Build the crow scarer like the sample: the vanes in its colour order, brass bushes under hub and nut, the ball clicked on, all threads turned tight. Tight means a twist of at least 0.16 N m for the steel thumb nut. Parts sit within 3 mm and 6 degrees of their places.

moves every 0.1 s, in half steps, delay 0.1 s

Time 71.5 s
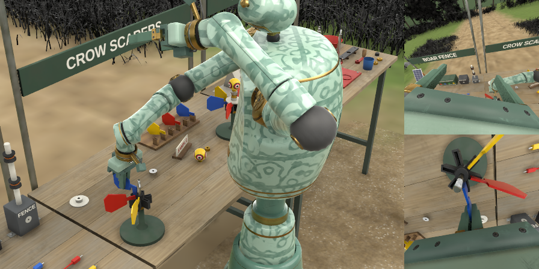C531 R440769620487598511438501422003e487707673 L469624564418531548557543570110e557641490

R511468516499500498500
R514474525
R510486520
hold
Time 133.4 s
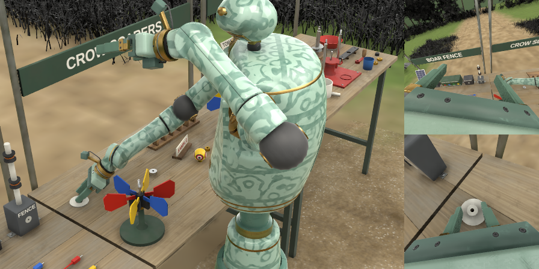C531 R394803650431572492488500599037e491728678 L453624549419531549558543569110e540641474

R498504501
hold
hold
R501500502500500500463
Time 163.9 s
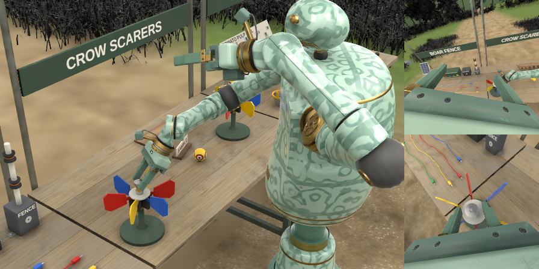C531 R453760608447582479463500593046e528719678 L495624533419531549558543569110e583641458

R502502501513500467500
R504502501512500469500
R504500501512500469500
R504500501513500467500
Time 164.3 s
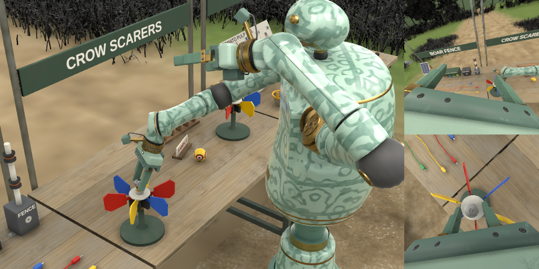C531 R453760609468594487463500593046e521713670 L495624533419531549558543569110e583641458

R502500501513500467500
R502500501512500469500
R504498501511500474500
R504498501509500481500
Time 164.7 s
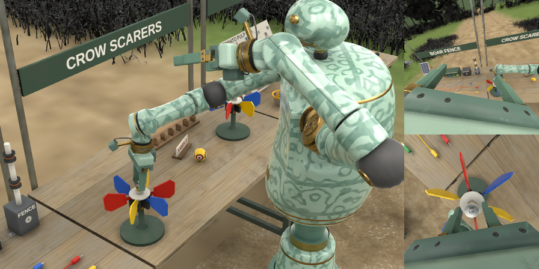C531 R454761609494600497463500593046e513704656 L495624533419531549558543569110e583641458

R502500501507500488500
R501500502503500495500
hold
R501498502500500500500
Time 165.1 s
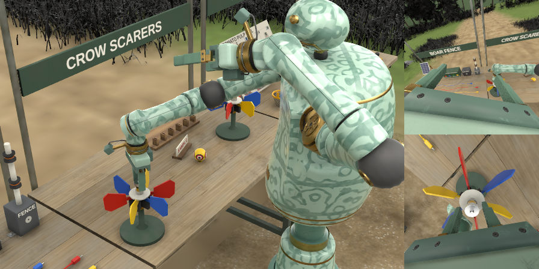C531 R454761609500600500463500593046e512702652 L495624533419531549558543569110e583641458

hold
hold
R500502500500500500495
hold
R501502502500500500494
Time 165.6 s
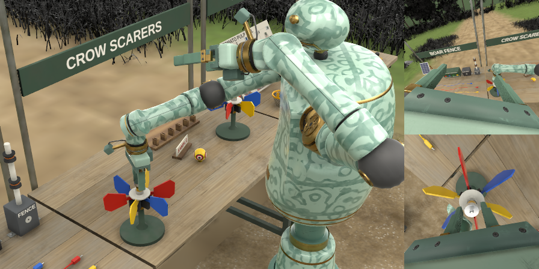C531 R454761609500600500463500593041e512702652 L495624533419531549558543569110e583641458

hold
R500500500500500500494
R500498500
R500498500500500500494
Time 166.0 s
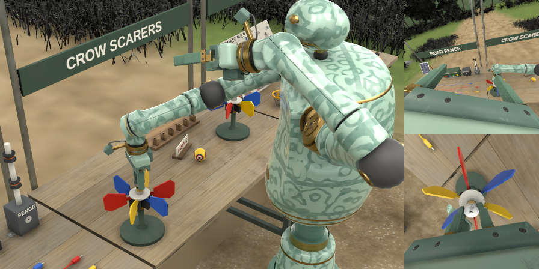C531 R454761609500600500463500593029e512702652 L495624533419531549558543569110e583641458

hold
R500498500500500500494
hold
R500500500
R500500500500508500500
R500500500500542500500
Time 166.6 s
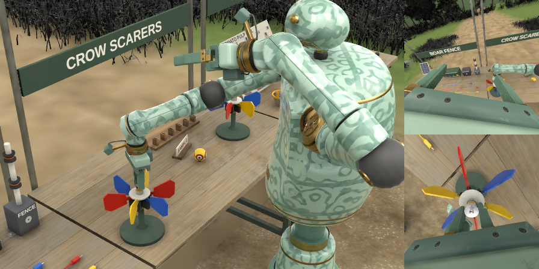C531 R454761609500600500463500593028e512702652 L495624533419531549558543569110e583641458

R500500500500580500500
R501500502500598500500
R501500502500600500500
R501500502500602500500
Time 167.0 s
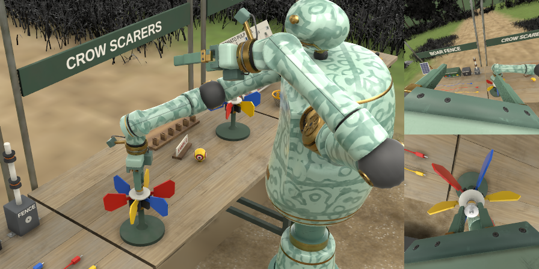C531 R454761609500600500531500595028e512703652 L495624533419531549558543569110e583641458

R501500502500602500500
R501500502500600500500
R501500502500600500500
R501500502500600500500
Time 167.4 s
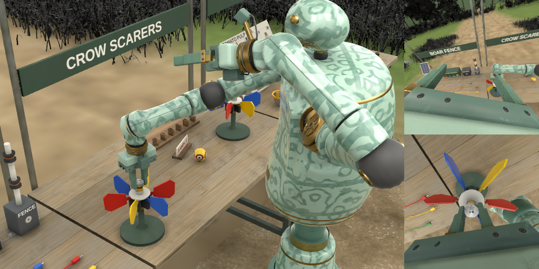C531 R454761609500600500584500554028e512703652 L495624533419531549558543569110e583641458

R501500502500602500500
R501500502500602500500
R502500501500600500500
R502500501500602500500
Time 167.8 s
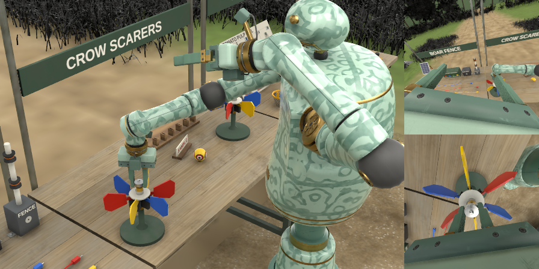C531 R454761609500600500598500480028e513703652 L495624533419531549558543569110e583641458

R502500501499602498500
R502500501498602501500
R502500501500602500500
R502500501499600498500
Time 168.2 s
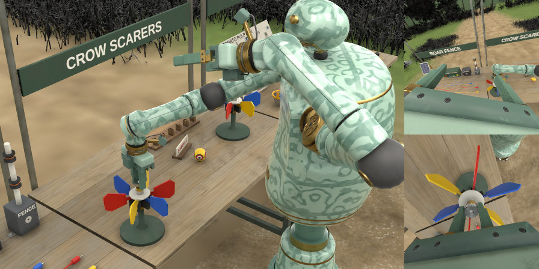C531 R454761609499600500555500417028e513704652 L495624533419531549558543569110e583641458

R502500501500600500500
R502500501500600500500
R502500501498600499500e497494505
R502500501498602501500
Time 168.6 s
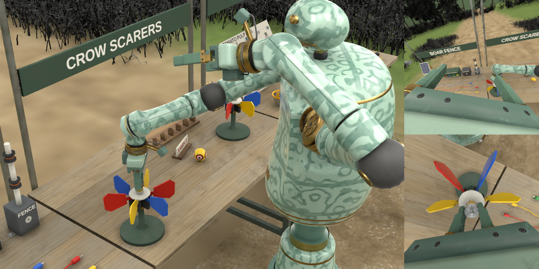C531 R454761609500600500483500402028e513704652 L495624533419531549558543569110e583641458

R501500502500602500500
R501500502499602498500
R501498502500602500500
R501498502500600500500
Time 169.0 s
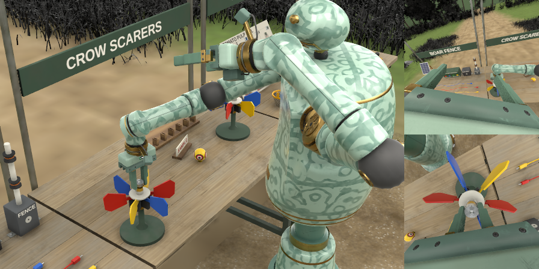C531 R454761609500600500418500442028e513703652 L495624533419531549558543569110e583641458

R502498501500594500500
R502498501500558500500
R502498501500520500500
hold
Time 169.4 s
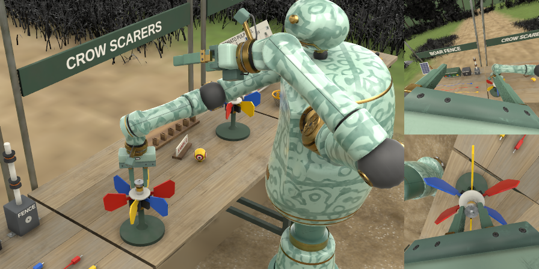C531 R454761609500600500400500493028e513703652 L495624533419531549558543569110e583641458

hold
R502498501500498500513
hold
hold
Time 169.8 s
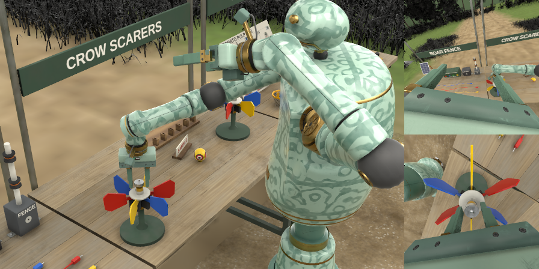C531 R454761609500600500400500493041e513703652 L495624533419531549558543569110e583641458

R500500500
R500500500500492500500
R500498500500456500500
R500498500500416500500
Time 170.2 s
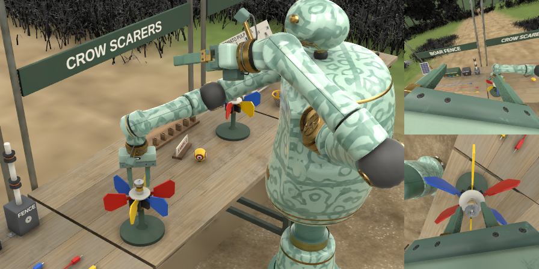C531 R454761609500600500401500486041e513703652 L495624533419531549558543569110e583641458

R500498500500398500500
R500500500500394500500
R500500500500394500500
R502500499500394500500
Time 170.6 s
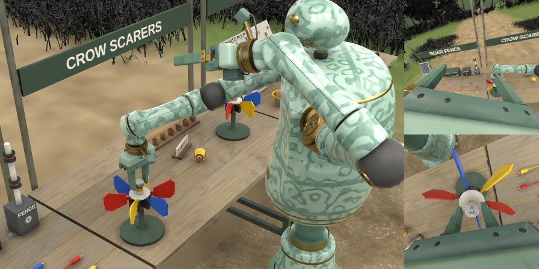C531 R454761609500600500438500421041e513703652 L495624533419531549558543569110e583641458

R502498499500394500500
R500498500500396500500
R500498500500394500500
R500500500500394500500
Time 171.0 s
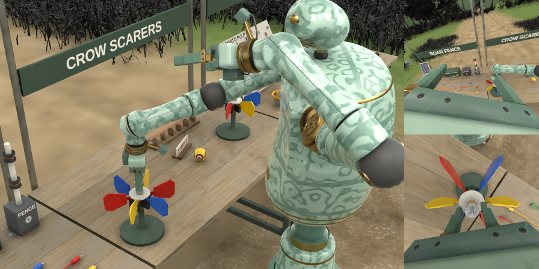C531 R454761609500600500524500403041e513703651 L495624533419531549558543569110e583641458

R502500499500394500500
R502500499501394502500
R500498500501394502500
R501500502500394500500
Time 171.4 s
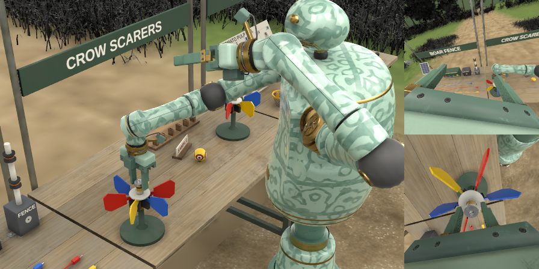C531 R454761609500600500581500442041e513704652 L495624533419531549558543569110e583641458

R500500500500396500500
R500500500500394500500
R502498499500394500500e497494503
R502498499500396500500
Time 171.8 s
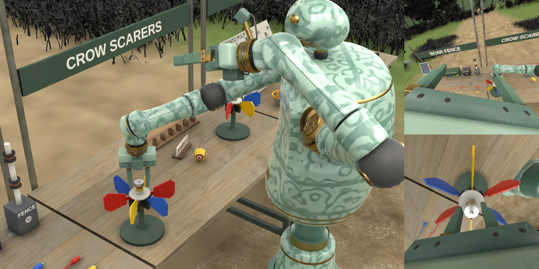C531 R454761609500600500598500518041e513704651 L495624533419531549558543569110e583641458

R501498502501394502500
R501500502501394502500
R501500502500394500500
R500500500500396500500
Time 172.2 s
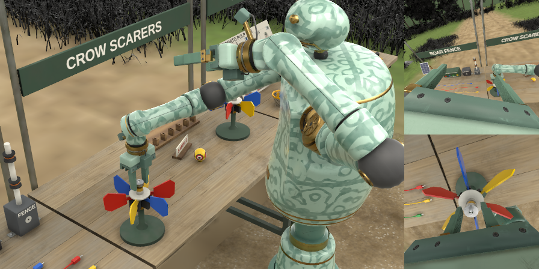C531 R454761609500600500555500583041e513703652 L495624533419531549558543569110e583641458

R500500500500394500500
R500500500500396500500
R500498500501394502500
R500498500501400502500
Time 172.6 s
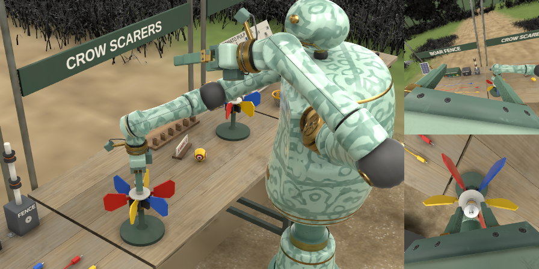C531 R454761609500600500478500598041e513703652 L495624533419531549558543569110e583641458

R501500502500440500500
hold
R502498499500498500500
R502498499500500500494
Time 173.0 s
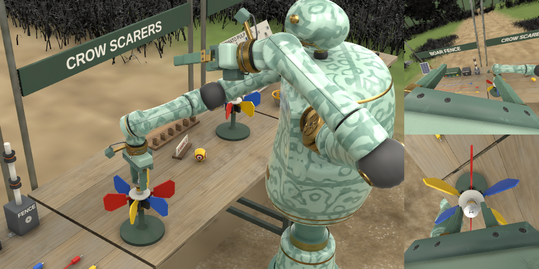C531 R454761609500600500444500583041e513703652 L495624533419531549558543569110e583641458

hold
hold
R500500500500500500494
hold
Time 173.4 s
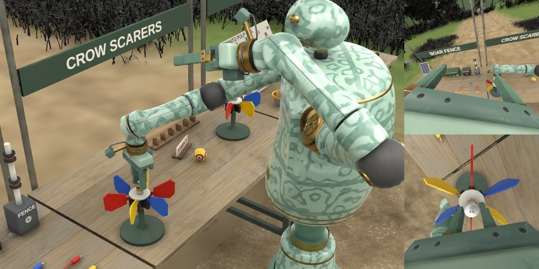C531 R454761609500600500444500583029e513703652 L495624533419531549558543569110e583641458

R500498500500500500494
hold
R500498500500500500494
R500498500500508500500
R500498500500546500500
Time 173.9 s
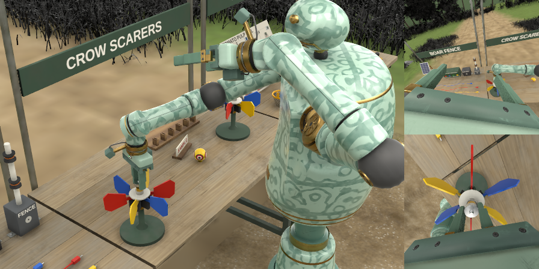C531 R454761609500600500444500583028e513703652 L495624533419531549558543569110e583641458

R500498500500584500500
R500498500500602500500
R500498500500604500500e499496502
R500498500500604500500
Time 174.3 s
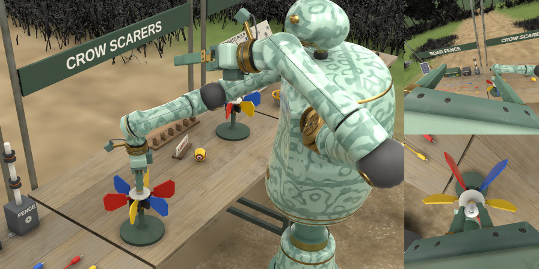C531 R454761609500600500494500600028e513704651 L495624533419531549558543569110e583641458

R501498502500606500500
R501498502500606500500
R501498502500606500500
R501498502500604500500
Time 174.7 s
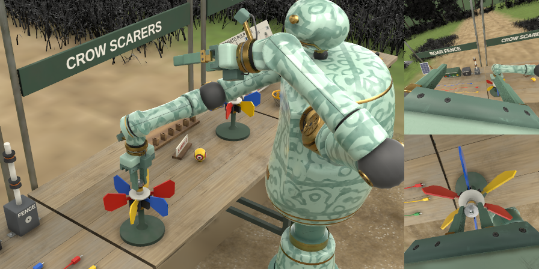C531 R454761609500600500568500573028e513703652 L495624533419531549558543569110e583641458

R501498502500604500500
R501498502500604500500
R501498502500604500500
R501498502500604500500e500494506
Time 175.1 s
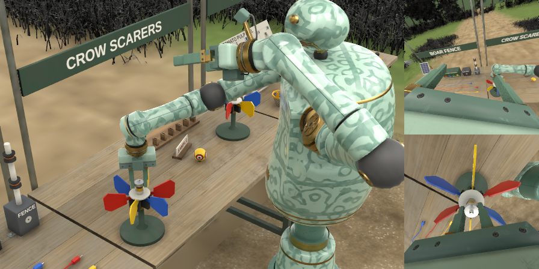C531 R454761609500600500600500502028e513704651 L495624533419531549558543569110e583641458

R502498501500606500500
R502498501500606500500
R502498501500606500500
R502498501500606500500
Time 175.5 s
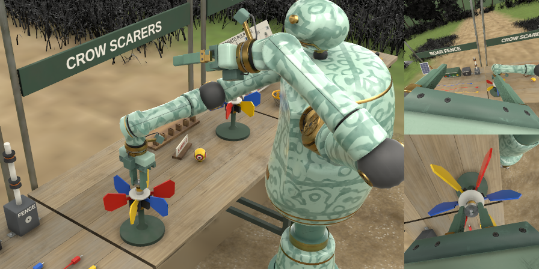C531 R454761609500600500571500429028e513703652 L495624533419531549558543569110e583641458

R502498501500606500500
R502498501500606500500
R502496501500606500500
R502496501500604500500
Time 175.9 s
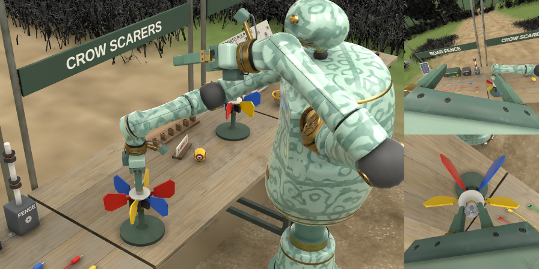C531 R454761609500600500497500400028e513703651 L495624533419531549558543569110e583641458

R502496501500604500500
R502496501500604500500
R502496499500604500500
R502496499500606500500
